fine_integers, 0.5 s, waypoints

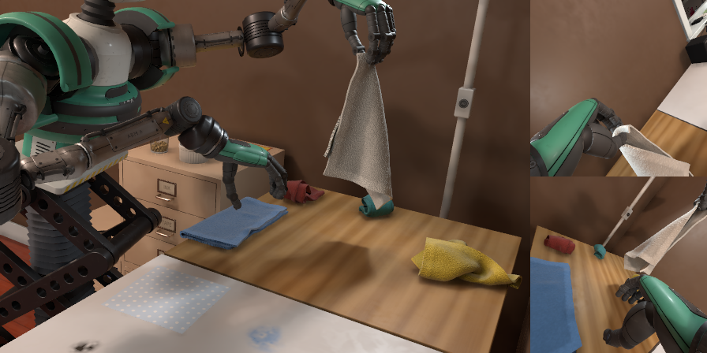R 454 -80 293, 22 15 -96, 79 56 26, 60, tips 15 9 125, 21 84 125, 4 84 125, -12 85 121, -28 87 109. L 624 -5 560, 24 -18 -95, -75 58 -30, 0, tips 18 -43 122, 20 -59 125, 4 -56 124, -13 -53 122, -27 -54 109. Base. Camera 694 -1023 670, -22 92 -33, 97 25 7
45383,-8022,29273,13791,26617,3554,6005,1511,898,12456,2112,8404,12543,408,8401,12489,-1241,8529,12132,-2751,8703,10895,62380,-536,55981,-13078,26723,-4150,7,1767,-4257,12209,2028,-5923,12536,418,-5604,12438,-1255,-5274,12165,-2724,-5433,10907,0,0,0

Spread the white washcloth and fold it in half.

45380,-8020,29274,13791,26616,3554,6061,1502,900,12471,2112,8500,12570,404,8385,12568,-1245,8509,12131,-2746,8666,10898,62432,-527,55942,-13149,26608,-4196,0,1732,-5644,11619,2012,-4706,12098,433,-5247,12299,-1255,-5406,12161,-2705,-5528,10910,-20,1,0
